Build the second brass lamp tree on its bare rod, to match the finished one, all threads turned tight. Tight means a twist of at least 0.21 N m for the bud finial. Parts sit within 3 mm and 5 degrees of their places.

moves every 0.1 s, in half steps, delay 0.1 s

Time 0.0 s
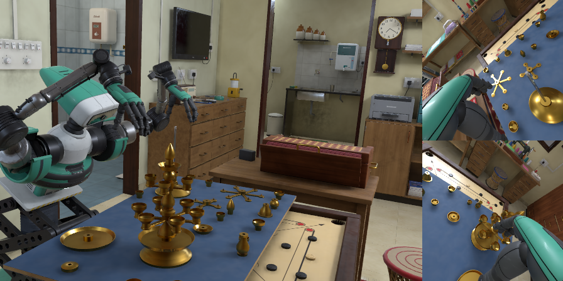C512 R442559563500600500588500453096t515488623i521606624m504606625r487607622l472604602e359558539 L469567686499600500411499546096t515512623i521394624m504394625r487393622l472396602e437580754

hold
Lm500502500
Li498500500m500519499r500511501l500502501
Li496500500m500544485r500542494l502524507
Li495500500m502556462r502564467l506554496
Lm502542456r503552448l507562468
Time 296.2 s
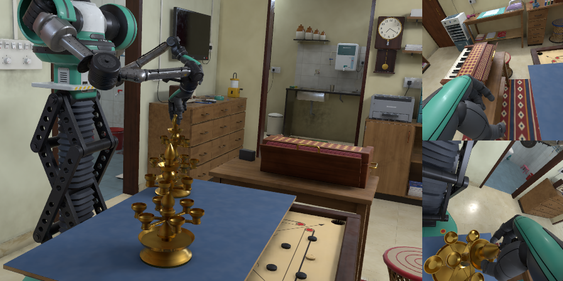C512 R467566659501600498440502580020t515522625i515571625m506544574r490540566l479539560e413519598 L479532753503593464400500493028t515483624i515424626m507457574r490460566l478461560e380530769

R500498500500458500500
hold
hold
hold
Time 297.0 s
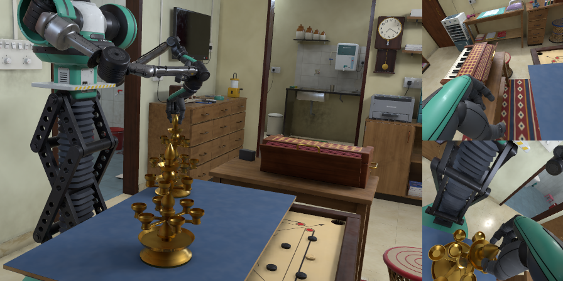C512 R467566659502600499420502561015t515526625i515569625m506544574r490540566l479539560e418513606 L479532753502593464400500493028t515483624i515424626m507457574r490460566l478461560e380530769

Rt500505499
Rt501513496i502489497m500500497r500500498l500500498
Rt501519494i502483495r500500497l501500497
Rt501517495i502484495m500500497
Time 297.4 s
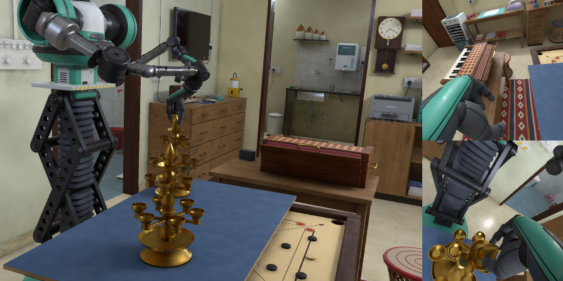C512 R467566659502600499420502561012t516528624i515567625m506544573r490540565l479539559e418513606 L479532753502593464400500493028t515483624i515424626m507457574r490460566l478461560e380530769

R500498500500510500500t501517495i502484495m500500497r500500497l501501497
R500498502500546500500i503483495m500500497r500500497
R500500502500582498500t501518495m500500497l500500498
R500498500502602498500m500500497r500501497l500500498
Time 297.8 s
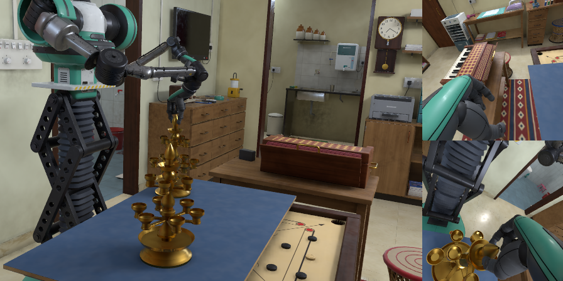C512 R467566659501600498434502575011t516528624i516567625m506544569r490540561l479540555e417515603 L479532753502593464400500493028t515483624i515424626m507457574r490460566l478461560e380530769

R500498500502608498500
R500500500502608498500m500500497r500501497l500501498
R500500500502608498500
R500500500502608498500t502516495i501485495m500500497r500501498l500501498
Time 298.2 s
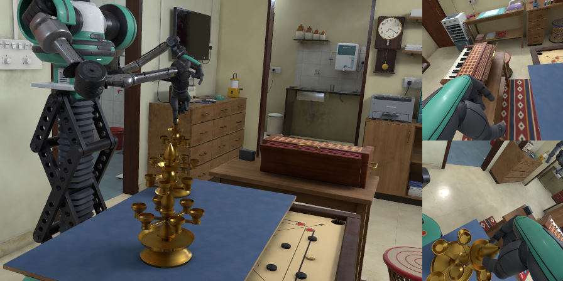C512 R467566659501600498503502600011t515529624i516567625m506544566r490541558l478540553e404525590 L479532753503593464400500493028t515483624i515424626m507457574r490460566l478461560e380530769

R500500500502608498500i501486496m500501498
R500500500502608498500t502515496r500501499l500501499
R502500498502608498500m500501499r500501499l500501499
R502500498502608498500t502514496
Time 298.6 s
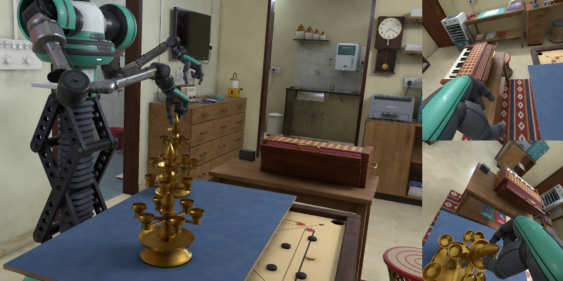C512 R467566659501600498570501571012t515529624i515567625m506545563r490542557l478541551e391533586 L479532753502593464400500493028t515483624i515424626m507457574r490460566l478461560e380530769

R502498498500608498500
R502498498500608498500
R502498498500608498500
R503498497500608498500
